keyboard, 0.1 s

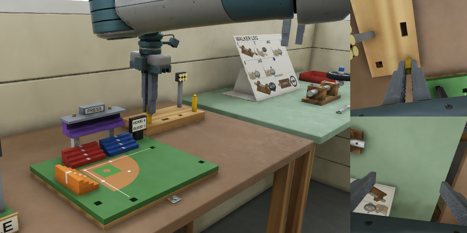R 438 101 1322, 0 100 0, -63 0 -78, 128. L -66 291 1009, 0 100 1, 72 0 -70, 11. Base. Camera 367, 1 29 96, 100 -4 0

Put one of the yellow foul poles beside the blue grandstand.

L> d1 r17 s5 x11
